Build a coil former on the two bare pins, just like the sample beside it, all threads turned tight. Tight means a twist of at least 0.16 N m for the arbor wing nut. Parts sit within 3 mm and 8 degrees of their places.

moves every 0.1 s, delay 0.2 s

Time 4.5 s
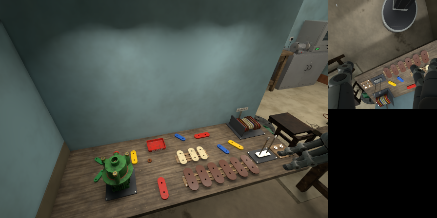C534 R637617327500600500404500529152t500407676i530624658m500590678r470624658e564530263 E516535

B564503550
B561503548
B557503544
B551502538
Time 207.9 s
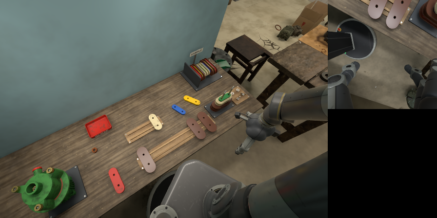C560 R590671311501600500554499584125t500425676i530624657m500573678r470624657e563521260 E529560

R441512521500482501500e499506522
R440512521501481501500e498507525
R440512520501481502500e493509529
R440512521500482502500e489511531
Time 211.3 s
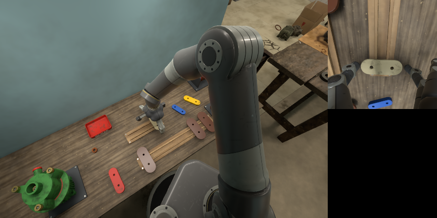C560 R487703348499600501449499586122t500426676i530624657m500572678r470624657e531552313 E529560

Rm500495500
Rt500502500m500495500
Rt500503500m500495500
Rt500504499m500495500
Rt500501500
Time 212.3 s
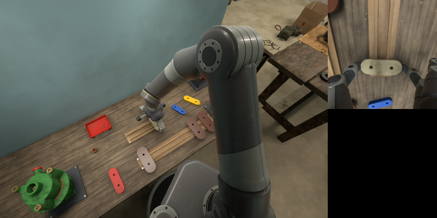C560 R487703348499600501449499586109t500430676i530622660m500563678r470621660e531552313 E529560

R503479501500501500500i500492506r500492506
R512468502500505500500i500492505m500485500r500492505
R522460504499510500500i500492505r500492505
R532456507499514500500t500511501i500493504r500496502
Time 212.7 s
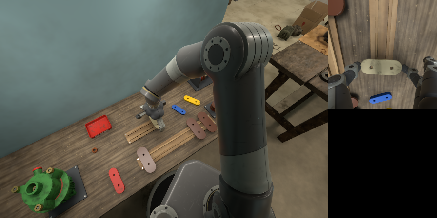C560 R488697348499600502450498587108t500431676i530611668m500562678r470612668e533550310 E529560

R540456508500516500500i500493504r500495503
R543456508500517500500i500494503r500495503
R543456508499518500500
R543457509499519500500i500496502
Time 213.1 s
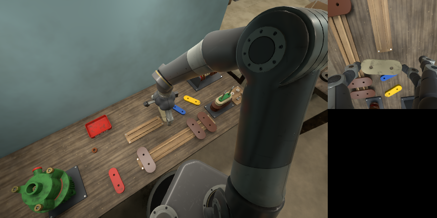C560 R503677351499600502470498595108t500431676i530603673m500562678r470604672e544537298 E529560

R544459510499519500500i500496502
R548464510499520499500
R553470510499521499500
R556479511500523500500
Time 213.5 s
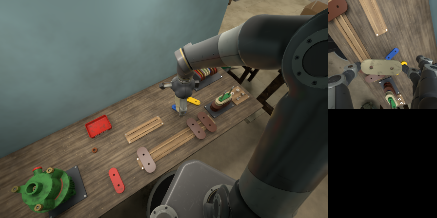C560 R523659355499600502499498600108t500431676i530598675m500563678r470601674e551528284 E529560

R558487512500525500500i500498500r500499500
R559494512500525499500
R560499512499525499500
R560501512500525499500r500497501
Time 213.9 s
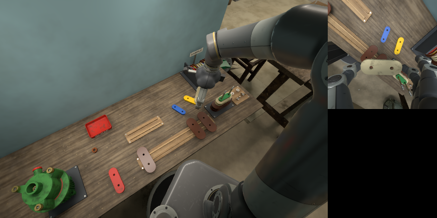C560 R548650359500600502535499594109t500431676i530595676m500563678r470600675e556526277 E529560

R560501512500524499500e519507509
R555503510500523500500
R549506509501520500500r500497501
R539508508500516499500
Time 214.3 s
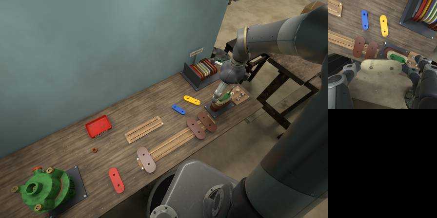C560 R575650364500600501568499573109t500431676i530595676m500563678r470597675e563528280 E529560

R530508506500513499500
R522507504500509499500
R514505502501506499500
R506503501
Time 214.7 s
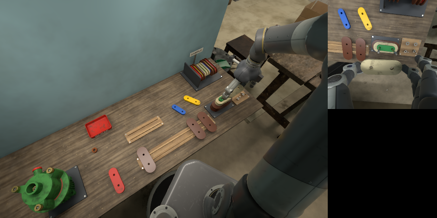C560 R591654367501600500583499555109t500431676i530595676m500563678r470594676e569532285 E529560

hold
hold
hold
hold
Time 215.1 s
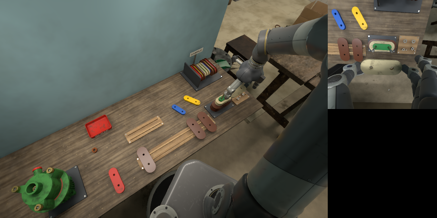C560 R594655367501600501585499552109t500431676i530595676m500563678r470594676e571533287 E529560

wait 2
R496502507
R492504514
R489505518
R489506517
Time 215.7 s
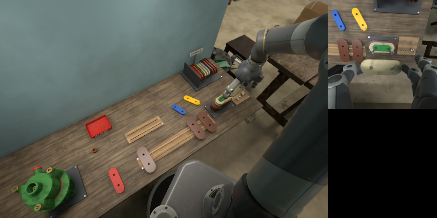C560 R593656370501600501585498552109t500431676i530595676m500563678r470594676e570534288 E529560

R493507511
R497509505
R500508501
R500506500
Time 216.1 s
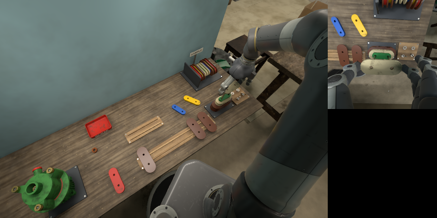C560 R589659376501600501585498552109t500431676i530595676m500563678r470594676e570537293 E529560

hold
hold
hold
hold
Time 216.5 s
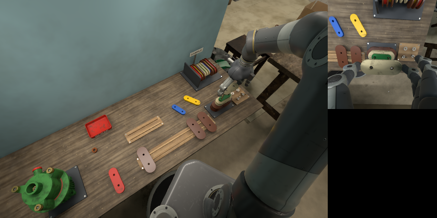C560 R589661376501600501585498552109t500431676i530595676m500563678r470594676e571538294 E529560

hold
R500508500
R500516500
R500523500
R501526500
R500526499
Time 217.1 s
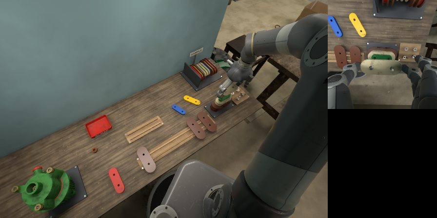C560 R589665376501600501585498552109t500431676i530595676m500563678r470594676e571539296 E529560

R500522500
R500516500
R500510499
R500505499
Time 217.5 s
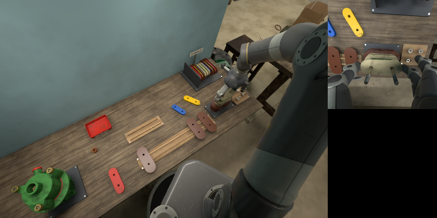C560 R589676376501600501585499552109t500431676i530595676m500563678r470594676e573544301 E529560

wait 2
R500500500t500509500m500488500
Rt500503500m500496500
R500497500t500499500m500501500
R500492500t500497500m500502500
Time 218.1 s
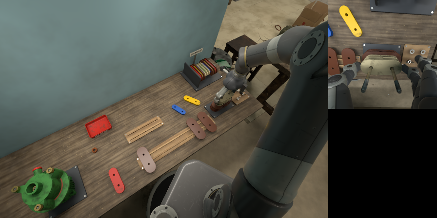C560 R589679376501600501585498552109t500431676i530595676m500563678r470594676e573545302 E529560

R500487500t500496501m500503500
R500485500
R500490500t500497500i500506498m500505500r500506497
Rt500497500i500515492m500508500r500516491
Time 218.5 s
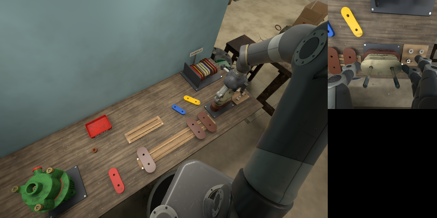C560 R589676376501600501585498552114t500428676i530595676m500565678r470594676e573543301 E529560

Ri500517491r500517491
Rt500499500i500516490r500516490
R500498500t500498500i500518487m500495500r500518487
R500487500t500506500m500495500
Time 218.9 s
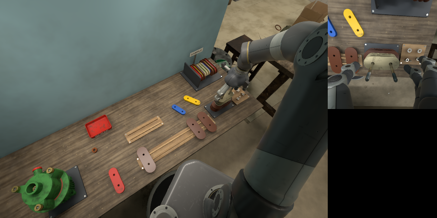C560 R589673376501600501585498552124t500425676i530606670m500572678r470607670e572542299 E529560

R499473500m500495500
R497459499499497501500t500508499m500496500
R492453499499492501500t500502501i500499501m500488501r500499501
R478469499499481501500t500498499i500501499m500498500r500501499
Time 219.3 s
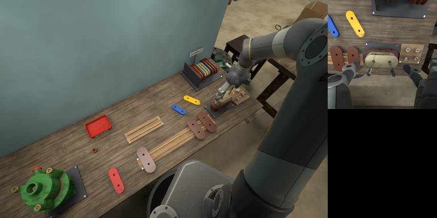C560 R589667376501600501585498552118t500427677i530623658m500569678r470623658e571540297 E529560

R464488497499471501500t500501500
R459499496499466500500t500500499m500501500r500501499
R459500496500465500500t500510501i500496503m500484500r500496504
R459500496500465500500t500502500i500501500m500501500r500500501
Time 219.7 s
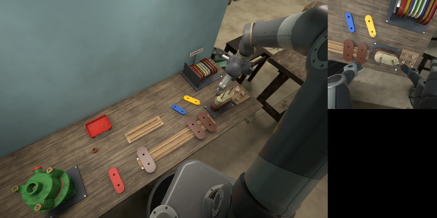C560 R579654375500600500568500574111t500429676i530624657m500564678r470624657e568535290 E529560

R459501496500466500500
R459505497500466500500e498501501
R460510496500466500500t500499499i500501499r500501499
R462524496500467501500
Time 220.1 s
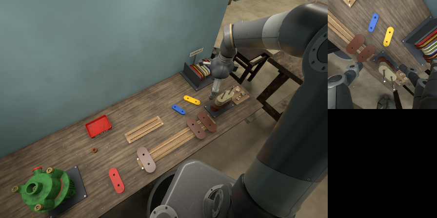C560 R561654374500600501519499598104t500433677i530624658m500561679r470624658e564533289 E529560

R461538496500468501500
R463547496500470500500r500502498
R467548497500472500500
R470545496500475501500
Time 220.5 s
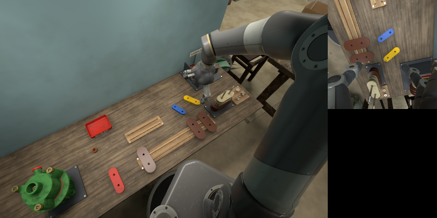C560 R545661373500600501474499596109t500432676i530624657m500565678r470623659e564537295 E529560

R474541497501478501500
R479533497501482501500
R483526498501486500500
R488518499501490500500
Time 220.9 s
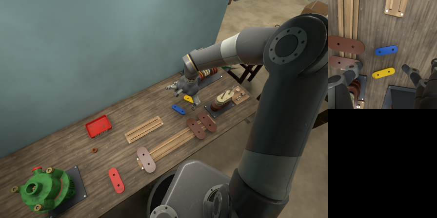C560 R529684371500600500433500574109t500433676i530624657m500565678r470623659e562547307 E529560

R492512499500493500500
R496506499
hold
hold
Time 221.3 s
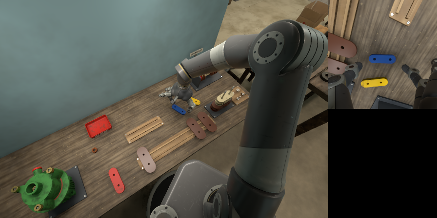C560 R524693371500600500421500561109t500433676i530624657m500565678r470623659e560552313 E529560

hold
hold
R500508500
R500516499
R500519499
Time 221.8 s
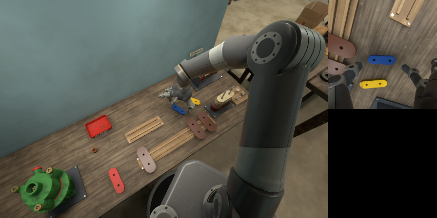C560 R523694370500600500421499561109t500433676i530624657m500565678r470623659e559552313 E529560

R500518499
R500515500
R499511500
R500506500
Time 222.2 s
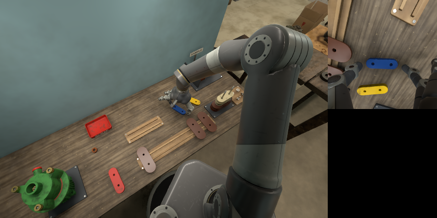C560 R523702370500600500421500561109t500433676i530625657m500565678r470623659e558557317 E529560

hold
hold
hold
Rt500505500m500495500r500502498
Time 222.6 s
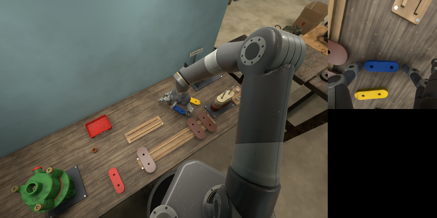C560 R523705370499600501421499561109t500433676i530624657m500565678r470623659e558558319 E529560

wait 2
Rm500495500
Rt500503500m500494500
Rt500498500
Rm500494500
Rm500494500
hold
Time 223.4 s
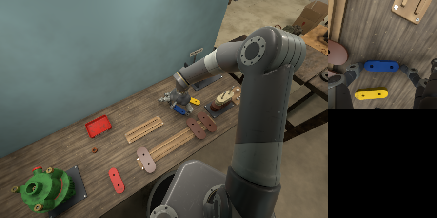C560 R523705370499600501421499561100t500435676i530624657m500559678r470622660e558558318 E529560

Rm500494500
Rm500494500
Rm500494501
Rm500494501
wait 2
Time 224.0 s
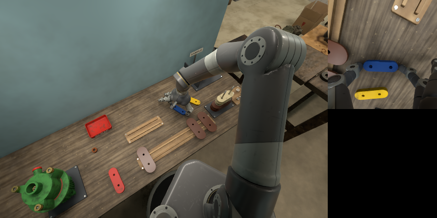C560 R523704370499600501421499561097t500434676i530624657m500554678r470622660e558558318 E529560

Rm500499500
Rt500507501i500499501m500495500r500502498
Rt500510501i500495504m500490500r500499501
Rt500513500i500493506m500485499r500494504
Rt500510500i500492506r500492506
R500496500t500510500i500492506m500484499r500492506
R500487500i500492506m500485499r500492505
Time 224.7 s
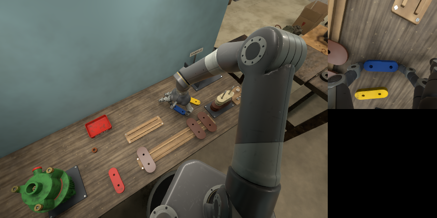C560 R523704370499600501421499561093t500437676i530621660m500554678r470620662e558558318 E529560

R504473500500503500500i500492505m500484499r500492505
R511461499500509500500i500492505r500492505
R520453500500516500500i500492505r500492505
R527450501499521500500i500492505m500485499r500492505
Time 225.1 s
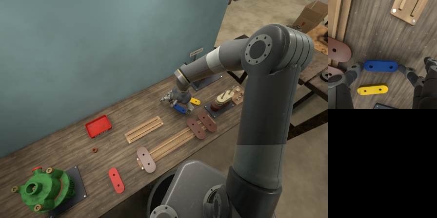C560 R524698370499600501422499563093t500437676i530612667m500553678r470609669e559554315 E529560

R531449500499524500500i500492504r500493504e512473468
R532449500499525500500i500492504
R533449499499526500500i500493504
R534451500500527500500
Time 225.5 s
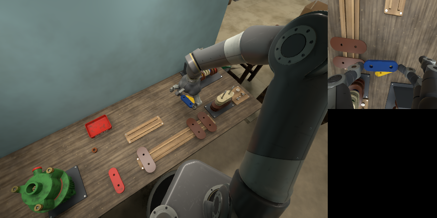C560 R535677370499600501444499583093t500437676i530602672m500553678r470600674e563541301 E529560

R538457500500530500500
R542467500499533500500
R544480500499534500500
R544492500499534500500
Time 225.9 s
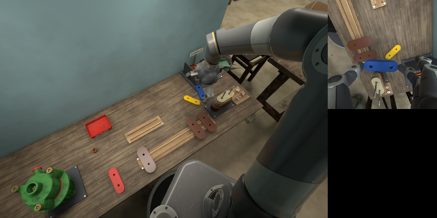C560 R548657370500600502478498598093t500437676i530596676m500553678r470598675e564532287 E529560

R543498500500534500500
R544500500500534499500
R541502499500532499500
R537505499500529499500
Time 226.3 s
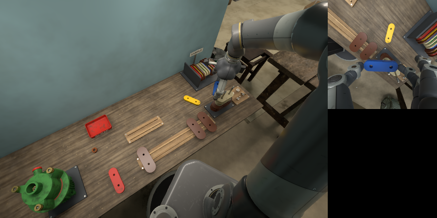C560 R570650369500600501537499593093t500437676i530595676m500553678r470598675e566530283 E529560

R532507500500525499500
R526508500500520500500
R520508500500515500500
R514507500500511499500
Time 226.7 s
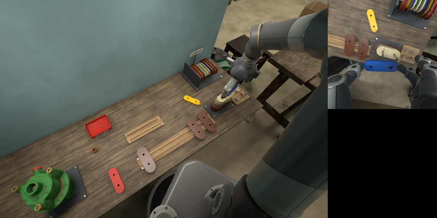C560 R587652369501600501575499567093t500437676i530595676m500553678r470598675e569532285 E529560

R508505499500506499500
hold
hold
R499500500501500500500
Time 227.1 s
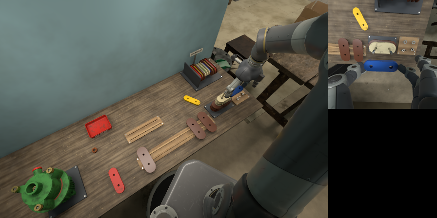C560 R593655368501600500585499553093t500437676i530595676m500553678r470598675e570534287 E529560

hold
R500500500500500500500
hold
hold
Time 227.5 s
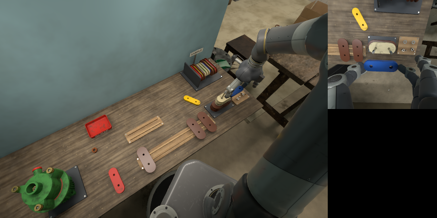C560 R593655368501600501585499552093t500437676i530595676m500553678r470598675e570533287 E529560

hold
R496499507
R493500514
R491501516
R492502515
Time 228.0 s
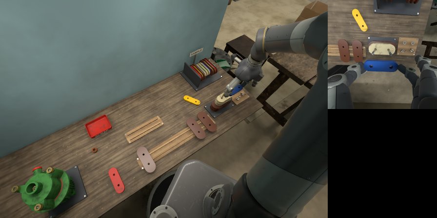C560 R592655371501600501585499552093t500437676i530595676m500553678r470598675e570534288 E529560

R495505509
R498507504
R500507501
R500505500
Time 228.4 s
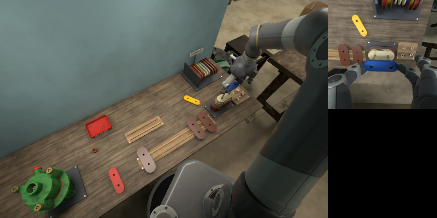C560 R589657376501600500585499552093t500437676i530595676m500553678r470598675e570536292 E529560

R500503499
hold
hold
hold
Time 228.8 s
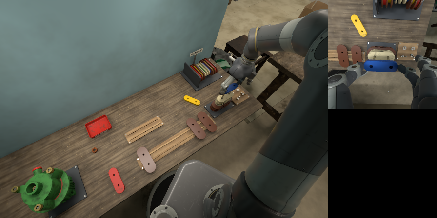C560 R589659376501600501585499552093t500437676i530595676m500553678r470598675e570537293 E529560

hold
R500507500
R500514500
R500521500
R500524500
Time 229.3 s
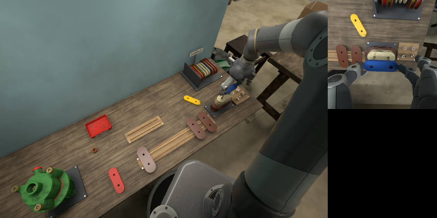C560 R589661376501600501585499552093t500437676i530595676m500553678r470598675e571538294 E529560

R500523500
R500520500e507508508
R500514500
R501510499
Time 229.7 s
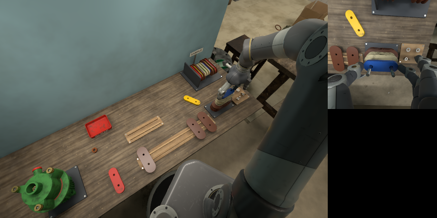C560 R589670376501600500585499552093t500437676i530595676m500553678r470598675e572541298 E529560

hold
hold
hold
R500500500
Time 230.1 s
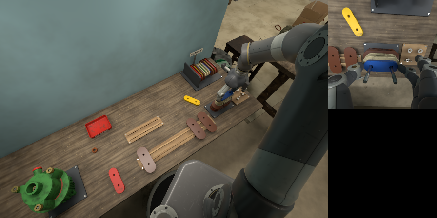C560 R590674376501600501585499552093t500437676i530595676m500553678r470598675e574543300 E529560

Rt500507500m500489499r500499500
Rt500502500m500496500
R500499500t500499500m500501500r500501500
R500490500t500497500m500502500r500501500
R500477500t500496500m500503500
